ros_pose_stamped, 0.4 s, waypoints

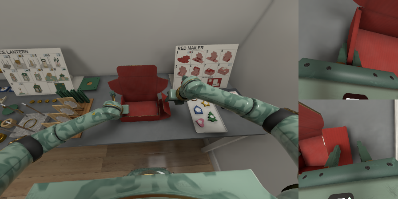R 501 -153 92, 38 19 -91, 3 -98 -19, 45. L 497 147 27, 55 0 -83, 0 -100 -1, 9. Base. Head -3 53. Camera 156 -4 571, 60 -3 -80, -5 -100 0
right_pose: {position: {x: 0.5008, y: -0.1527, z: 0.0916}, orientation: {x: -0.976, y: 0.005, z: -0.194, w: 0.098}}
right_gripper: {position: 0.0455}
left_pose: {position: {x: 0.4971, y: 0.1474, z: 0.0269}, orientation: {x: -0.957, y: 0.001, z: -0.290, w: 0.003}}
left_gripper: {position: 0.0089}
base: {forward: 0.0000, left: 0.0000, turn_left: 0.000}
head: {pan: -0.052, tilt: 0.930}

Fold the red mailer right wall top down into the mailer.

right_pose: {position: {x: 0.5007, y: -0.1070, z: 0.0966}, orientation: {x: -0.961, y: 0.005, z: -0.266, w: 0.079}}
right_gripper: {position: 0.0644}
left_pose: {position: {x: 0.4982, y: 0.1471, z: 0.0226}, orientation: {x: -0.953, y: -0.002, z: -0.302, w: 0.003}}
left_gripper: {position: 0.0000}
base: {forward: 0.0001, left: 0.0000, turn_left: 0.000}
